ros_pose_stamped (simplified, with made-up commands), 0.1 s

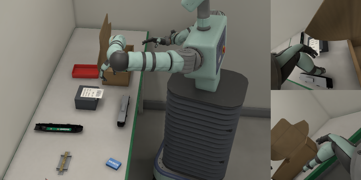R 412 -251 90, 29 96 -1, 95 -29 -9, 81, tips 13 -10 103, 18 89 104, 3 90 105. L 476 205 142, -18 -14 -97, -58 -79 22, 47, tips 13 -9 105, 17 -69 105, 3 -69 105. Base. Camera -206 1516 1270, 29 -71 -64, -93 -38 0
right_pose: {position: {x: 0.4123, y: -0.2511, z: 0.0901}, orientation: {x: -0.589, y: -0.394, z: -0.546, w: 0.446}}
right_gripper: {position: 0.0806}
right_thumb: {thumb_x: 0.0126, thumb_y: -0.0103, thumb_z: 0.1033}
right_index: {index_x: 0.0178, index_y: 0.0890, index_z: 0.1043}
right_middle: {middle_x: 0.0034, middle_y: 0.0896, middle_z: 0.1053}
left_pose: {position: {x: 0.4762, y: 0.2052, z: 0.1418}, orientation: {x: 0.943, y: -0.312, z: -0.062, w: 0.095}}
left_gripper: {position: 0.0473}
left_thumb: {thumb_x: 0.0126, thumb_y: -0.0091, thumb_z: 0.1048}
left_index: {index_x: 0.0175, index_y: -0.0692, index_z: 0.1055}
left_middle: {middle_x: 0.0034, middle_y: -0.0687, middle_z: 0.1055}
base: {forward: 0.0000, left: 0.0000, turn_left: 0.000}

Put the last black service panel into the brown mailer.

right_pose: {position: {x: 0.4123, y: -0.2510, z: 0.0901}, orientation: {x: -0.589, y: -0.394, z: -0.546, w: 0.446}}
left_pose: {position: {x: 0.4878, y: 0.2570, z: 0.1374}, orientation: {x: 0.966, y: -0.238, z: -0.043, w: 0.095}}
left_thumb: {thumb_x: 0.0126, thumb_y: -0.0092, thumb_z: 0.1048}
left_index: {index_x: 0.0175, index_y: -0.0698, index_z: 0.1055}
left_middle: {middle_x: 0.0034, middle_y: -0.0688, middle_z: 0.1055}
base: {forward: -0.0001, left: 0.0001, turn_left: 0.000}
